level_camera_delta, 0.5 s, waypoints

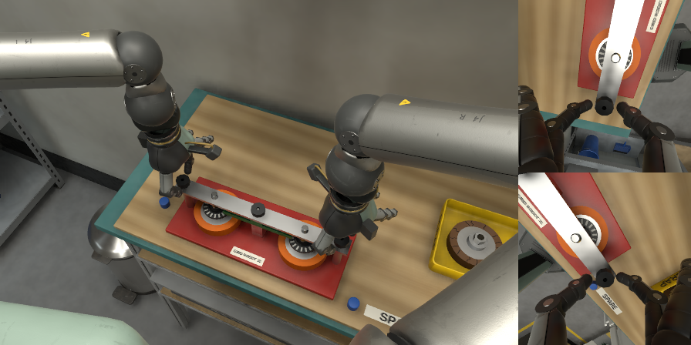R 122 712 357, 5 100 5, 80 -7 60, 35, tips 0 -28 145, 23 103 129, 0 25 147, -23 101 131. L -178 712 493, 2 100 6, -29 7 -95, 35, tips 0 27 145, 23 -101 131, 0 -26 147, -23 -103 129. Base. Camera 838, -3 82 58, 100 4 0

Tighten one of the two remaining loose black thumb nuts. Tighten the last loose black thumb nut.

R501500500500500500487t500507500i500501500m500493500r500502498 L500500500500500500485t500490500i500498498m500505500r500501500 B500500500
